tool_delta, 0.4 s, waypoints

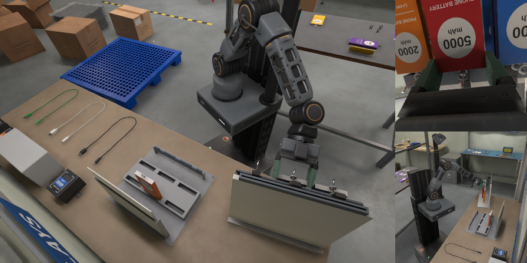R 223 564 285, -30 52 -80, 94 1 -34, 77. Base. Camera 786, -6 77 64, 100 7 0

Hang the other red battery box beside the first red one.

R500500500500500500515
